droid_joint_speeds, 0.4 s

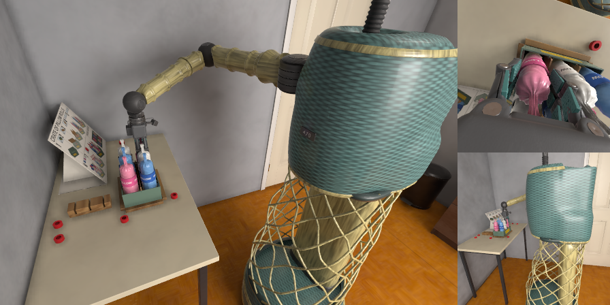R joints 86 80 79 109 84 75 -143, 613 -528 153, 1 0 -100, 13 99 1, 56. Torso joints 736. Base. Camera 743 433 737, -44 -72 -54, -87 49 5

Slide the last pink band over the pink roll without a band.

[0.00, 0.00, 0.00, 0.01, 0.00, 0.00, 0.03, 0.36, -0.001, 0.000, 0.000, 0.000]
